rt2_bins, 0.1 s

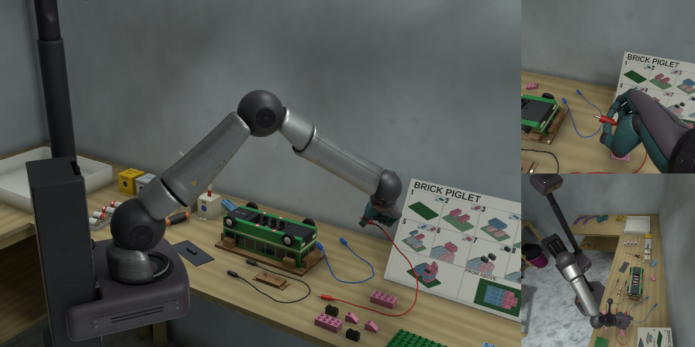R 677 58 212, -19 44 -88, 92 40 0, 2, tips 17 34 106, 18 57 108, 6 45 62, -10 43 56, -22 42 50. Base. Camera -160 -1169 943, 37 85 -37, 92 -39 0

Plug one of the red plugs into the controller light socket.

0 123 131 141 130 129 118 255 128 128 128 128 128 128 128 128 128 128 128 128 128 128 128 128 128 128
